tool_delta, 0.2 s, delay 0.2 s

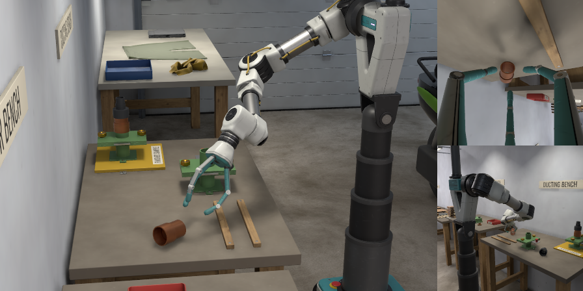R -71 804 1776, -46 69 -57, 57 -26 -78, 70, tips 0 -41 200, 36 20 199, -36 21 200. Camera 1707, 0 33 94, 100 0 0

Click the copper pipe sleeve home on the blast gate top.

R499528520498489458501i500500500m499500500
